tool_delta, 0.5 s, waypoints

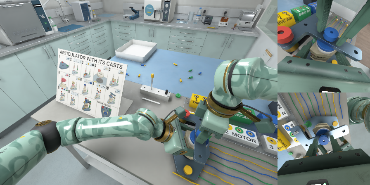R 201 347 193, 0 100 -1, -53 -1 -85, 41. L 192 408 196, 86 51 -1, 0 0 -100, 77. Base. Head 0 42. Camera 514, 0 67 74, 100 0 0

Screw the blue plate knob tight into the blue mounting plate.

R500500500500500513482 L500500500500500500490 E501501
